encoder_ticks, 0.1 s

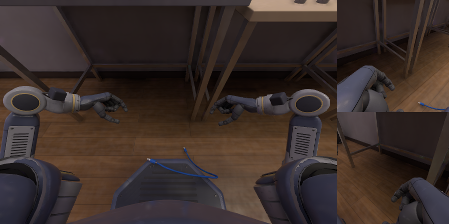R joints 79 43 -53 120 91 -98 16, 350 -195 484, -23 55 -80, 92 39 1, 27, tips 15 18 124, 15 76 125, 6 44 74, -10 40 66, -21 40 59. L joints 85 54 -63 121 98 -86 21, 352 186 498, -22 -58 -79, -94 35 0, 26, tips 15 -19 124, 15 -75 126, 7 -44 74, -10 -40 66, -21 -39 59. Torso joints 23. Base. Head 0 55. Camera 103 0 873, 57 0 -82, 0 -100 0
2951,2539,1442,3411,3083,935,2233,27,15,18,124,15,76,125,6,44,74,-10,40,66,-21,40,59,3019,2665,1331,3426,3160,1072,2290,26,15,-19,124,15,-75,126,7,-44,74,-10,-40,66,-21,-39,59,23,0,0,2048,2048,2674

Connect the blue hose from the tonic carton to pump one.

2905,2527,1392,3347,3048,929,2082,27,16,18,124,15,76,126,6,44,75,-10,40,65,-21,40,59,3019,2665,1330,3426,3159,1072,2289,26,14,-19,124,15,-75,126,7,-44,74,-10,-40,65,-21,-39,59,23,0,0,2048,2049,2673
